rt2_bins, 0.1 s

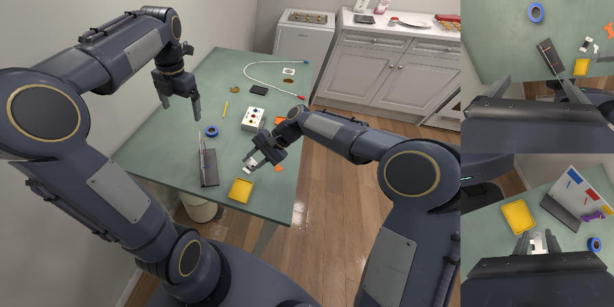R 411 163 88, -37 47 -80, 28 88 39, 34. L 377 394 254, 0 0 -100, 0 -100 0, 110. Camera 39 38 620, 55 30 -78, 48 -88 0

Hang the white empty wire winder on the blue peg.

0 125 133 129 131 140 121 197 128 128 128 128 128 128 0
